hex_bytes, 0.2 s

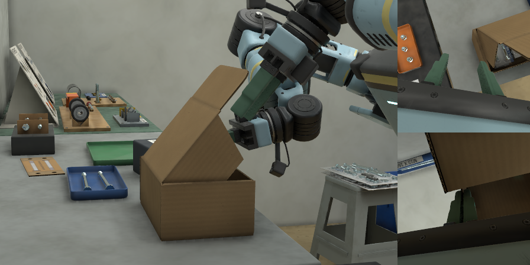R 8 207 1191, -95 22 -20, 20 -3 -98, 2. L 69 108 919, -59 80 1, 27 19 94, 53. Base. Camera 320, 0 15 99, 100 -1 0

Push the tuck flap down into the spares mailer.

800800800800800800FFF8E07B779874D7669937DF800800800
